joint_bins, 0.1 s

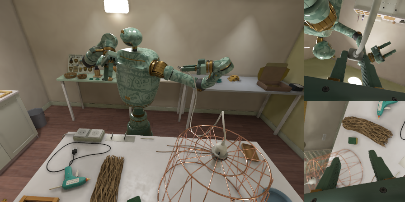R joints 100 -11 -57 80 97 -117 142, 461 167 516, 54 40 -74, -18 -80 -57, 54. L joints -47 60 100 98 -72 147 -101, 137 458 540, 21 -96 -21, 97 22 -4, 27. Torso joints 452. Base. Camera 932 748 794, -73 -46 -51, -55 83 3

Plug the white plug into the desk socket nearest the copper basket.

128 129 128 128 128 128 128 126 128 128 128 129 129 126 130 3 128 127 124 127
